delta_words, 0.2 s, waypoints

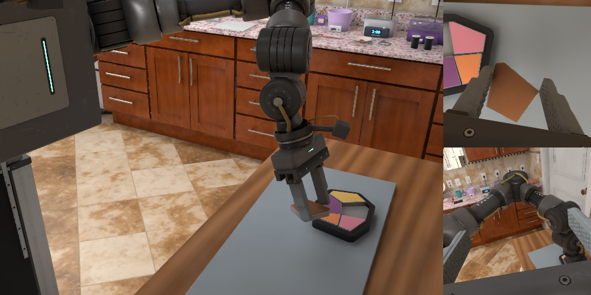R -156 76 674, 70 7 71, 72 -7 -69, 110. L 168 482 702, 30 92 -25, -63 -1 -78, 55. Camera 570, 0 46 89, 100 0 0

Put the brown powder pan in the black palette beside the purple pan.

R near 1 L right 55 down 3 away 36 tipaway 1 ccw 22 close 4
